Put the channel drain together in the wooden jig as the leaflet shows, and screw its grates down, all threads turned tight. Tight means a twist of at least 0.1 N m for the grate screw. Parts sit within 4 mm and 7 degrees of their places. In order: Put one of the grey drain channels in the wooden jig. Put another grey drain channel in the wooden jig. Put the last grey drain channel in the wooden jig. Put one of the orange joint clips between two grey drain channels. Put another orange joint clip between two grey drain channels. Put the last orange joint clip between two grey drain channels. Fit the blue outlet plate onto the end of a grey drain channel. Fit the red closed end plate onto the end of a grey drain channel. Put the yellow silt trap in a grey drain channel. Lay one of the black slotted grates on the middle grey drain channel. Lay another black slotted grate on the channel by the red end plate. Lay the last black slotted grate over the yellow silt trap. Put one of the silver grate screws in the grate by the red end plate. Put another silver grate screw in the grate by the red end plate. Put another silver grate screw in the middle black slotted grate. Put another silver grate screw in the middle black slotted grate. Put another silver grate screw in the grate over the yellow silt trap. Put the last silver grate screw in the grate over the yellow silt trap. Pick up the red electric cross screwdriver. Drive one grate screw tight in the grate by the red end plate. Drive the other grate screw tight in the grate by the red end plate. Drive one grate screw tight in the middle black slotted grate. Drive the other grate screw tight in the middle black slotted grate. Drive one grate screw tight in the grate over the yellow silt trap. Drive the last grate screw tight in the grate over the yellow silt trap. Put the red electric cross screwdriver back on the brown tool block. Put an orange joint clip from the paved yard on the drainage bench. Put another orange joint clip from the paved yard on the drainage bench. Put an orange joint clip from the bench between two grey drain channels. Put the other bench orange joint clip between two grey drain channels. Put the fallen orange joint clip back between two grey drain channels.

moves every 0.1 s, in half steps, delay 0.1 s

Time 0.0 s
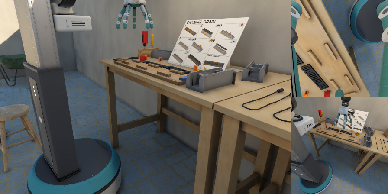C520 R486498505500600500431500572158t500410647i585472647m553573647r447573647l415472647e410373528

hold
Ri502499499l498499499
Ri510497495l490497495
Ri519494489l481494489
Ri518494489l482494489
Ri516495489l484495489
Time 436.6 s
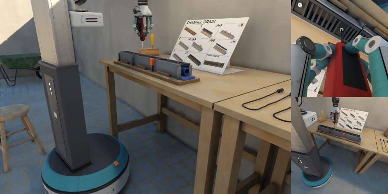C520 R495507558501600505481495598040t500478644i526492645m521525647r486526646l485486642e427369554

Rt502510495
R499512504t502510496
R499512504500502500500t502510496
Rt502510495r519475480
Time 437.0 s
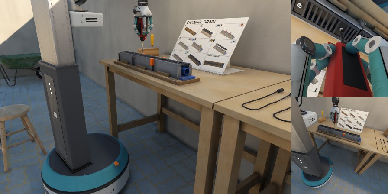C520 R495508558501600505481495598040t500478645i526492645m521525647r486526646l485486642e427369554

R497512505t502510495i472514481
R497514505t502510495
R497512503500502498500t502510495l498525497
R497512503t502510495
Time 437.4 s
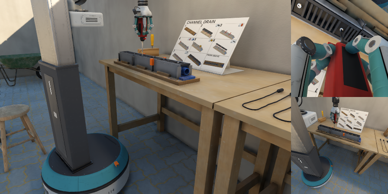C520 R495508558501600505482496598040t500478645i526492645m521525647r486526645l485486642e427369554

Rt502510495m478467476
R499512504500502500500t502510495
Rt502510495
R497512505t502510495
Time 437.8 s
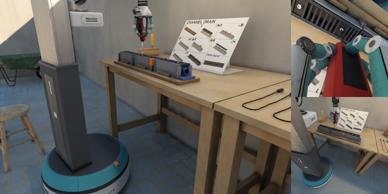C520 R495508558501600505483496598040t500478645i526493645m521525647r486526646l485486642e427369554

Rt502510495
R497512505500502500500t502510495r520474480
Rt502510495
R499512502t502510495
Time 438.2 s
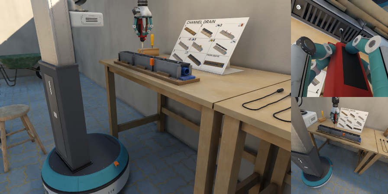C520 R495508558501600504484496599040t500478645i526492645m521525647r486526646l485486642e427369554

R499512502t502510495r519474480
R497514505500502500500t502510495
R497514505t502510495i472515482r519473479
Rt500517490i472509484m475472480r513474484l515514488
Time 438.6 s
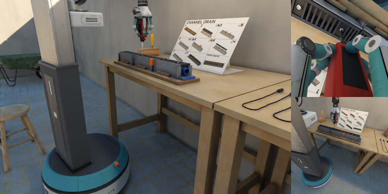C520 R495509558501600504484496599040t500478645i527492645m523524647r488526645l485487642e428369554

hold
hold
R501498504500500500500r511474485l512515491
hold
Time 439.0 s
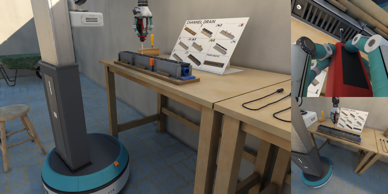C520 R495508558500600504482496598040t500478645i527490645m524523647r489526645l487487641e428369554

Ri471512483m472473480
Ri471514483m469475480r508475486l511512491
R497500503
hold
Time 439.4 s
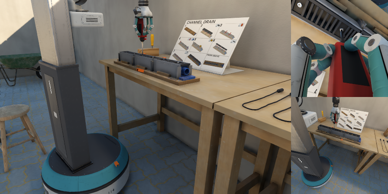C520 R495508558500600505481495598039t500478644i527489645m526522647r490525645l487488641e428369554

Ri471515482m468475479
R499500502500504498500
R499498502500500498500i472516482l512511491
R499496502500494498500
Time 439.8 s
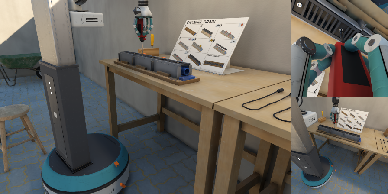C520 R495508558500600505479495598039t500478644i527490645m525523647r490525645l487488641e427369554

R499496502500490498500
R500496502500488498500
R500496502500486498500
R503494503500484498500
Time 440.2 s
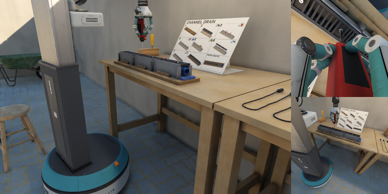C520 R494508558500600505467495594039t500479644i527492645m522525647r486524645l487486641e427369554

R503494503500484498500t501516491i471513482m473472479r515477485
R503494503500486498500t501516491m475471479l511514492
R500494502500486498500i472510482r519479484l511515491
R500494502500488498500i472509483m478469479
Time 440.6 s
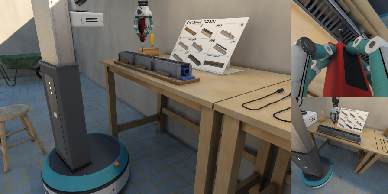C520 R495508558500600505456495589039t500479644i526495645m518527647r482523646l487485641e427369554

R500494502500490498500i471507483m480468479r522480484l510517492
R499498504498492499500
Rt500515491i471507482m480467479r523481483l509518492
hold
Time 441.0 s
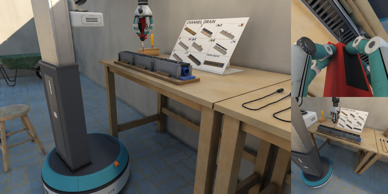C520 R495507558501600504450497587039t500479644i526494645m519527647r483523646l487485641e426369554

hold
R500494502i471507482r522481483l509519492
R500488502
R499484502m478467478r522481483l508519492
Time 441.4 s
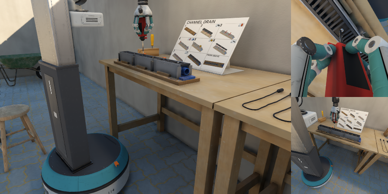C520 R495506558500600504451497587039t500479644i526492645m521526648r485525646l487486641e425369554

R499478502
R500468502
R505458497500504500500
R516452475500516500500t500514492r519480484l507517493
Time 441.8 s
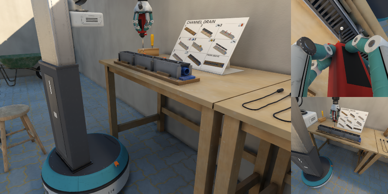C520 R495499557501600504452497587040t500479644i527491645m523525648r488526645l487487641e420367554

R527454454500530500500
R541478436500542500500
R547504426500550500500
R546524430500550502500
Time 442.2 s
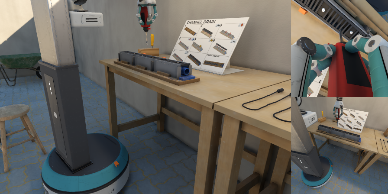C520 R503495543502600505480496598040t500479644i527491645m524525648r488526645l487487641e423368551

R539530443500542500500i470510481m475469477l506517494
R529526460500530500500
R517518477500520500500
R508508492498510499500
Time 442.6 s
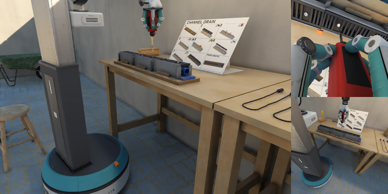C520 R510500533503600505505495600040t500479644i527491645m523525648r488526645l487487641e432371547

hold
R499498504500500500500
Rt500513492r520480484l505516495
R500498502
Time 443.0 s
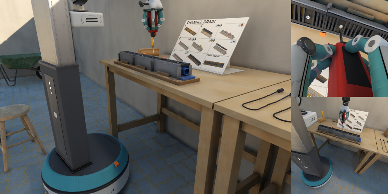C520 R510501532503600504506495600040t500479644i527491645m523525648r488526645l487487641e433371547

hold
hold
R502504501501500506500
R506510500502500510500
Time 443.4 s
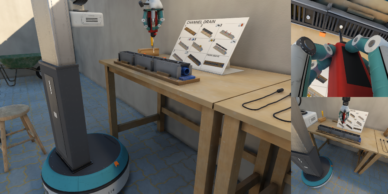C520 R510501532501600505506495600040t500479644i527491645m523525648r488526645l486487641e434372546

R506516500502500508500t500513493i470511481m475468476l504516496
R500518502
R497516503
R499512504
